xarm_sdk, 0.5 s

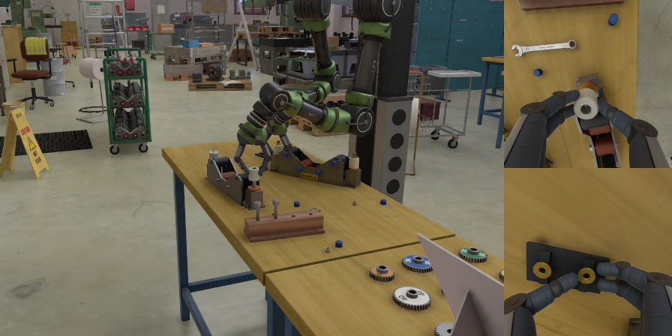R 248 -187 17, 1 -2 -100, -60 80 -2, 23, tips 0 -21 130, 12 20 130, -12 19 131. L 534 281 122, -3 -1 -100, 97 -24 -3, 23, tips 0 20 145, 12 -20 147, -12 -21 146. Base. Camera 1073 1641 595, -35 -89 -30, -93 37 0
right.set_servo_cartesian([247.7, -187.1, 16.7, -178.9, -0.1, -143.2])
right.set_gripper_position(153)
right.move_thumb(0.0, -20.5, 129.8)
right.move_index(11.5, 19.5, 130.5)
right.move_middle(-11.5, 19.2, 130.6)
left.set_servo_cartesian([533.6, 280.9, 122.3, -178.1, 0.8, 76.4])
left.set_gripper_position(157)
left.move_thumb(0.0, 19.7, 145.1)
left.move_index(11.5, -20.0, 146.5)
left.move_middle(-11.5, -21.4, 146.3)
base.move(0.0, 0.0, 0.0)

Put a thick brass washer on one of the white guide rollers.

right.set_servo_cartesian([248.0, -187.0, 17.0, -178.9, -0.1, -143.2])
right.set_gripper_position(152)
right.move_thumb(0.0, -20.7, 129.9)
right.move_index(11.5, 18.9, 130.9)
right.move_middle(-11.5, 19.1, 130.6)
left.set_servo_cartesian([533.6, 280.2, 98.7, -178.2, 0.7, 76.4])
left.set_gripper_position(59)
left.move_thumb(0.0, 6.0, 140.6)
left.move_index(11.5, -8.1, 141.9)
left.move_middle(-11.5, -9.0, 142.4)
base.move(0.1, 0.1, 0.0)
